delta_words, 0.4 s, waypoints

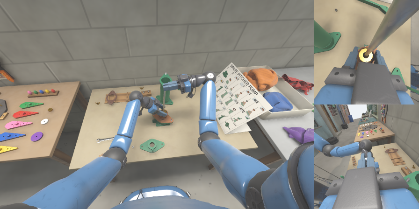R 44 459 491, -98 16 -11, -11 0 99, 7. L 42 669 490, 70 71 11, 16 0 -99, 50. Base. Camera 786, 0 78 63, 100 0 0

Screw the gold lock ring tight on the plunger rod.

R right 0 tipaway 0 close 7 L down 1 away 1 ccw 40 B500500500
